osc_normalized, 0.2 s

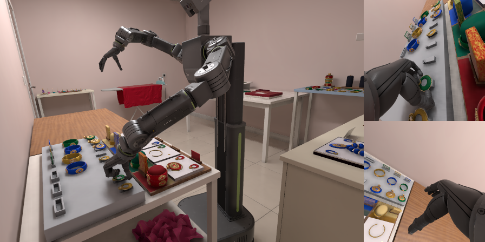R 531 -165 375, 0 0 -100, 100 0 0, 81, tips 13 -10 103, 18 89 104, 3 90 105, -11 90 102, -24 88 86. L 562 370 7, 0 0 -100, -76 65 0, 25, tips 13 -14 90, 13 -66 91, 6 -37 62, -8 -34 56, -18 -33 50. Base. Camera 554 1036 378, -31 -91 -27, -94 34 -5

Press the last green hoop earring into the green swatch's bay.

[0.000, 0.000, 0.000, 0.000, 0.000, 0.000, -1.00, 0.000, 0.000, 0.000, 0.000, 0.000, 0.000, 0.000, 0.000, 0.000, 0.000, 0.000, 0.000, 0.000, 0.000, 0.000, 0.000, 0.000, 0.000, 0.000, 0.000, 0.000, 0.50, 0.006, -0.015, 0.002, 0.008, 0.023, 0.000, 0.000, 0.000, 0.000, 0.000, 0.000, 0.000, 0.000, 0.000, 0.000, 0.000, 0.000, 0.000]
